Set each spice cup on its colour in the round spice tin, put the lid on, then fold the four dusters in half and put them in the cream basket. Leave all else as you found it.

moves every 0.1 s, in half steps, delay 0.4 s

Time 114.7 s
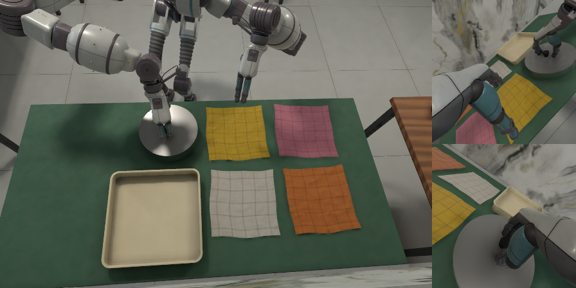C565 R468745385506600501514500401055t522526653i530598654m507602653e352659438 L542712416500600500521500598119t521513652i530370654m506370654e605735501

R501474496500500503500t499500501i500502501 L485504463t500497501i500502501m500501500
R500462497t499498501i500503501 L478504450t500490503i500506502m500504501
R500452500499502504500t499498501m500500501e506464509 L473506437t500497501i500503501m500503500
R498448499t499487502i500501501m500499501e509456512 L468506423t500495501i500504501m500501500
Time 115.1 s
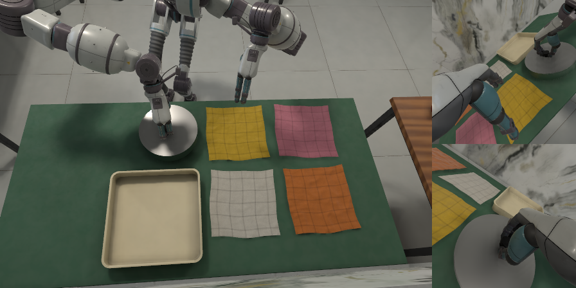C565 R468745386506600501514500401027t523541650i530585653m506590653e351660438 L542712415500600500521500598119t521513652i530370654m506370654e606735501

R490450493499502504500t499484502i500504501m500503501e499468512 L467508417t500487502i500509502m500503500
R475460483499502504500t500485501i500505500m500505500e488478513 L467508417t500500499i500498499m500502500
R459476474500504503500 L466508419t500500499i500495498m500504500
R449486468502506501500t501500500i500499500m500499500 L468506423i500493497m500504499
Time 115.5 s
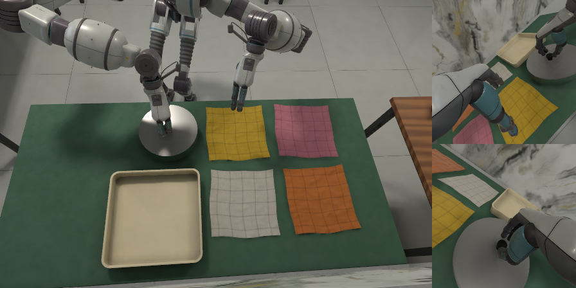C565 R467738385504600501513500401030t522539651i530588654m506590654e352655439 L537713405501600501521499598113t522507654i530375655m506373655e609724497

R439494461500508500500t500499500i500501500m500500501 L469506426t500498500i500498498m500504500
R431500455500510500500m500500501e463504515 L469506426i500501498m500505500e472356464
R426502451500510500500m500501500e462504517 L466506426t500496500i500503498m500506500
R425502450500510500500e459508517 L459508426i500499499
